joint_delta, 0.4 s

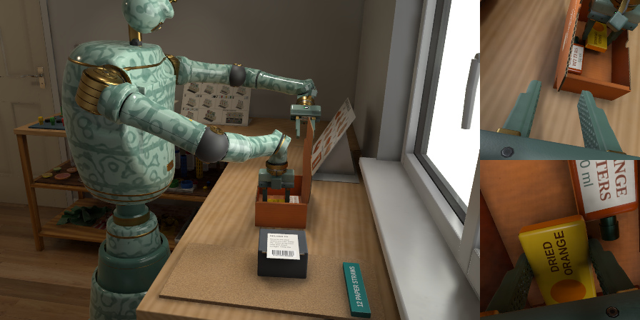R joints 72 4 -89 66 96 -94 -3, 501 6 33, 2 1 -100, 100 8 2, 57. L joints 86 48 -87 62 158 -85 -58, 578 262 206, 5 -74 -68, -100 -8 1, 40. Torso joints 350. Base. Camera 591 -1223 610, -16 93 -32, 99 17 1

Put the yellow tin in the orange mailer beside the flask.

R487490497471494508479489 L500496500493502496500500 T499 B500500500
